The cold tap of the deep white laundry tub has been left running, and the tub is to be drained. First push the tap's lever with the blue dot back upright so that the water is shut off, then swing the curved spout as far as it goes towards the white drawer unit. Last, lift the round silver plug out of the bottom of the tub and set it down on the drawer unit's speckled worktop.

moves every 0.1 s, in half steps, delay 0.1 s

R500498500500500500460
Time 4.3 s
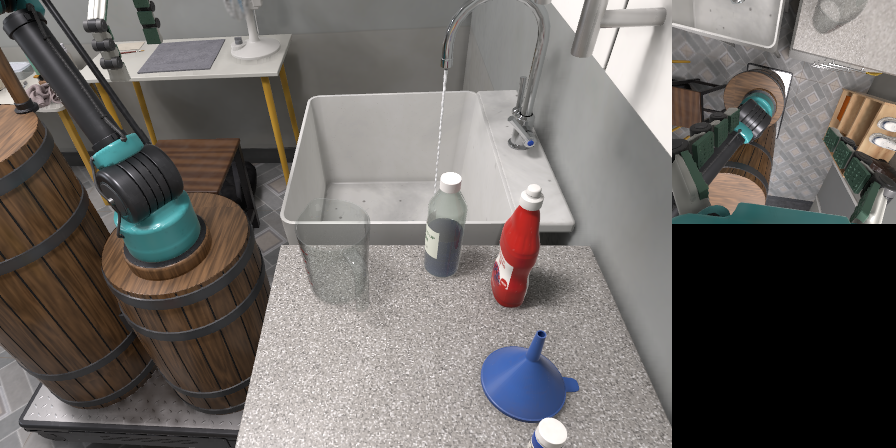C543 R425569411500600500493500400116

R507502504501500498460
R522510510500500494460
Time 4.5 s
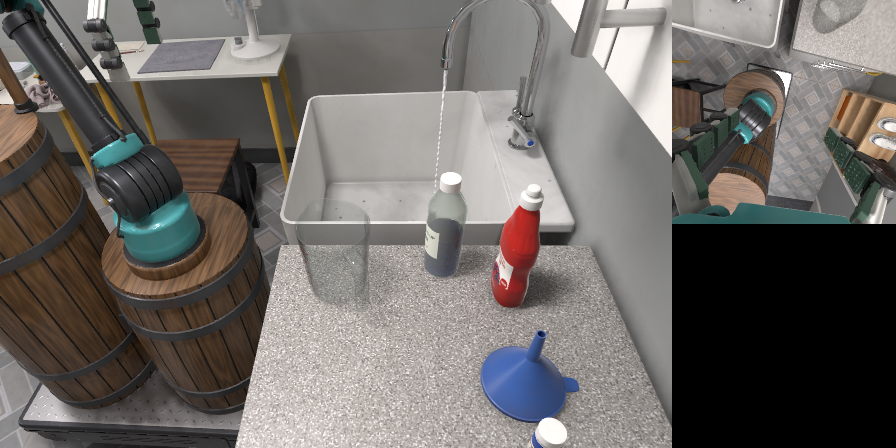C543 R425569411500600500493500400116

R547522518499498489500
R571534529500496483500
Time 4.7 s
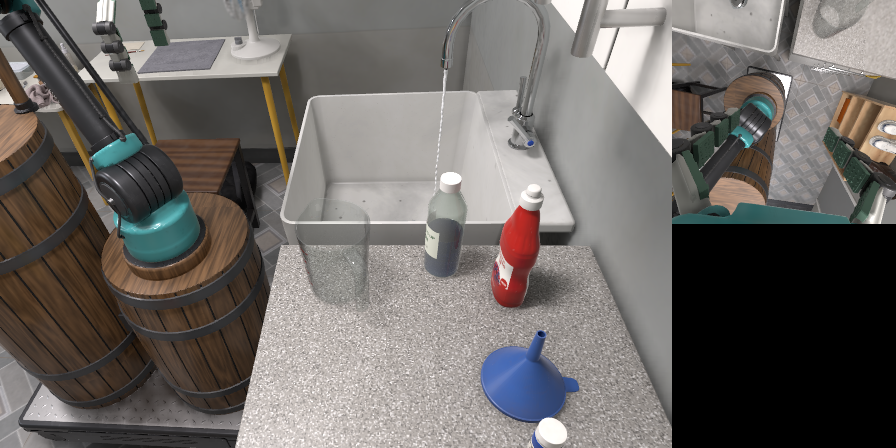C543 R429571412503600500493500400112

R586542534499496478460
R591544538500496477460
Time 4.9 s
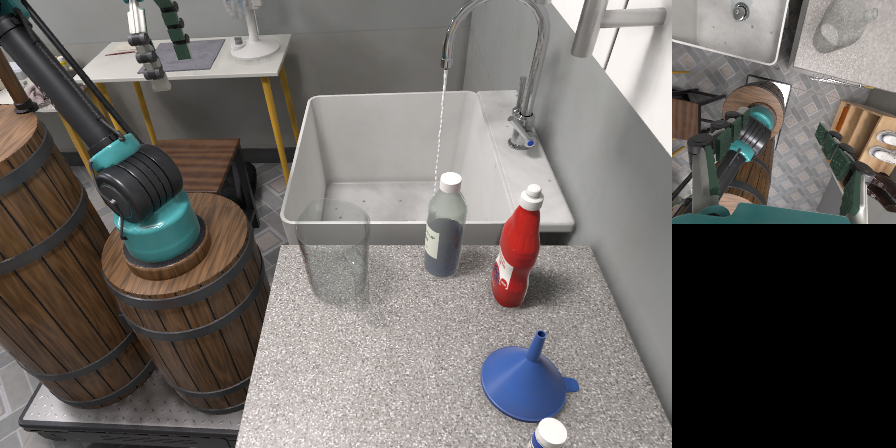C543 R437575416509600499495500400089

R593544538500496477460
R595544537500496475460
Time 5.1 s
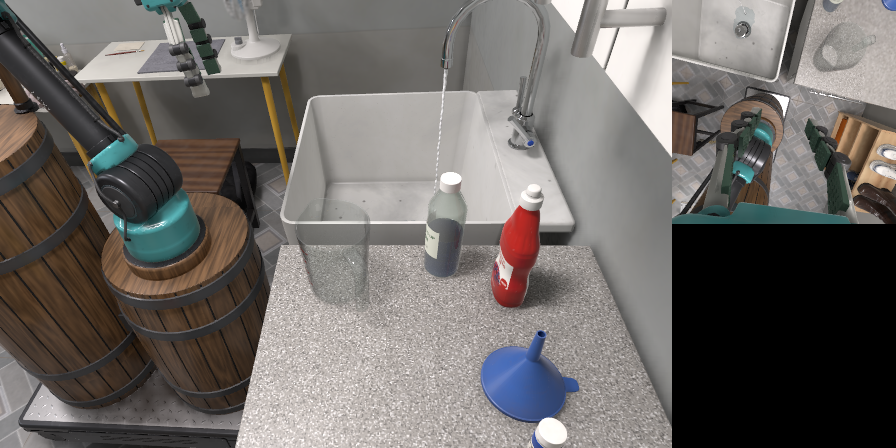C543 R447580420517599499496499400059

R595546537500494475460
R593546538502494475462
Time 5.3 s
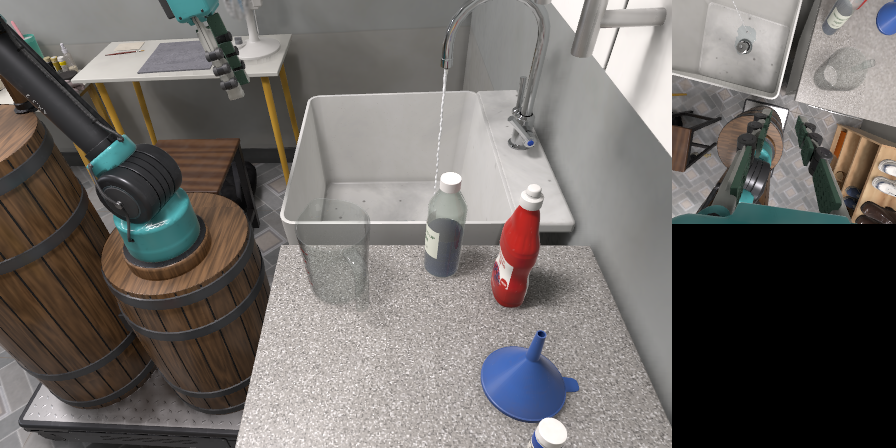C543 R458585424525597499498499400030

R593544538502496475500
R595544537502496475500
